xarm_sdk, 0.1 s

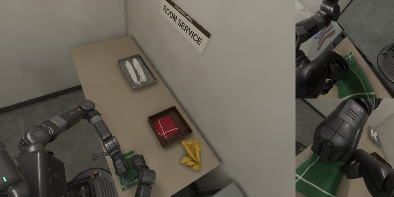R 415 15 855, 0 0 -100, -6 100 0, 0, tips 16 44 122, 22 59 125, 4 58 124, -13 55 122, -27 56 109. L 326 19 870, 9 1 -100, -6 100 0, 0, tips 17 -45 122, 22 -59 125, 3 -57 125, -13 -53 122, -27 -55 109. Base. Camera 341 -154 1875, 28 49 -82, 92 -39 8
right.set_servo_cartesian([415.4, 14.9, 855.3, -179.9, 0.1, -176.7])
right.set_gripper_position(0)
right.move_thumb(16.5, 44.5, 121.7)
right.move_index(22.1, 59.1, 125.3)
right.move_middle(4.1, 58.2, 124.5)
right.move_ring(-12.9, 54.5, 121.6)
right.move_little(-27.5, 56.1, 109.2)
left.set_servo_cartesian([326.5, 19.1, 869.5, 180.0, 5.2, -176.7])
left.set_gripper_position(0)
left.move_thumb(16.9, -44.6, 121.9)
left.move_index(22.2, -59.1, 125.2)
left.move_middle(3.4, -56.6, 124.7)
left.move_ring(-12.8, -53.2, 121.7)
left.move_little(-27.1, -54.6, 108.7)
base.move(0.0, 0.0, 0.0)

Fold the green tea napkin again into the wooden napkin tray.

right.set_servo_cartesian([415.8, 14.2, 883.0, -179.5, -0.3, -176.7])
right.move_thumb(18.7, 67.2, 109.9)
right.move_index(19.8, 42.6, 118.8)
right.move_middle(4.5, 51.1, 121.3)
right.move_ring(-12.8, 54.4, 121.6)
right.move_little(-27.5, 56.0, 109.2)
left.set_servo_cartesian([327.1, 19.1, 896.8, 179.9, 5.1, -176.8])
left.move_thumb(18.7, -68.1, 109.6)
left.move_index(20.5, -42.9, 118.8)
left.move_middle(4.1, -48.3, 120.9)
left.move_ring(-12.8, -54.0, 121.7)
